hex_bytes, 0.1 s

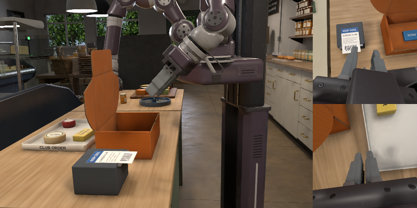R -203 258 1203, 3 91 -42, -98 10 14, 10. L -7 113 716, -68 71 17, 36 12 92, 30. Base. Camera 351, -1 21 98, 100 3 0

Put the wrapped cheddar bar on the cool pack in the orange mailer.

8818958347FF81B7FD777800800800800800800ADC800800800
